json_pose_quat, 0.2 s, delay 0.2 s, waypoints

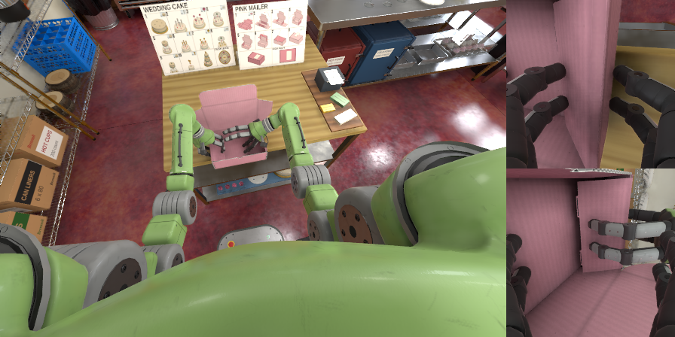R 535 -22 848, -2 86 -51, -1 51 86, 126, tips 19 -74 147, 18 74 147, -18 74 147, -18 -74 147. L 540 83 809, 1 -25 -97, -1 97 -25, 44, tips 18 28 146, 18 -31 147, -18 -31 146, -18 28 146. Base. Camera 92 -12 1516, 41 -8 -91, -19 -98 0
{"right": {"position": [0.535, -0.022, 0.848], "rotation": [0.006, 0.011, -0.868, -0.496], "gripper": 0.126, "thumb": [0.019, -0.074, 0.147], "index": [0.018, 0.074, 0.147], "middle": [-0.018, 0.074, 0.147], "ring": [-0.018, -0.074, 0.147]}, "left": {"position": [0.540, 0.083, 0.809], "rotation": [0.002, -0.006, 0.992, -0.127], "gripper": 0.044, "thumb": [0.018, 0.028, 0.146], "index": [0.018, -0.031, 0.147], "middle": [-0.018, -0.031, 0.146], "ring": [-0.018, 0.028, 0.146]}, "base": [0.000, 0.000, 0.000]}

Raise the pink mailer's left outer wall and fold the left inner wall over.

{"right": {"position": [0.534, -0.021, 0.846], "rotation": [0.008, 0.011, -0.867, -0.498], "thumb": [0.019, -0.078, 0.145], "middle": [-0.018, 0.073, 0.147], "ring": [-0.018, -0.077, 0.145]}, "left": {"position": [0.540, 0.087, 0.802], "rotation": [0.000, -0.006, 0.997, -0.080], "gripper": 0.026, "thumb": [0.018, 0.021, 0.145], "index": [0.018, -0.019, 0.144], "middle": [-0.018, -0.019, 0.145], "ring": [-0.018, 0.018, 0.145]}}
